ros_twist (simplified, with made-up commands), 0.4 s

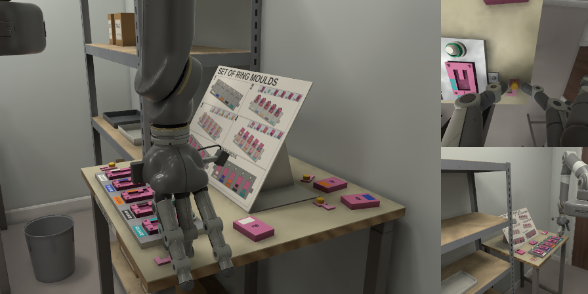R 310 -256 27, 0 -3 -100, 0 -100 3, 26, tips 0 -26 175, 30 125 157, 0 24 178, -30 117 164. Base. Camera 95 -827 376, 45 85 -28, 89 -46 0

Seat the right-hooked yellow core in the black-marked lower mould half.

twist: {linear: {x: 0.001, y: 0.000, z: -0.005}, angular: {x: 0.00, y: 0.00, z: 0.00}}
gripper: {position: 0.026}
thumb: {thumb_x: 0.000, thumb_y: 0.000, thumb_z: 0.000}
index: {index_x: 0.000, index_y: 0.000, index_z: 0.000}
middle: {middle_x: 0.000, middle_y: 0.000, middle_z: 0.000}
ring: {ring_x: 0.000, ring_y: 0.006, ring_z: -0.003}
cmd_vel: {linear: {x: 0.000, y: 0.000}, angular: {z: 0.000}}
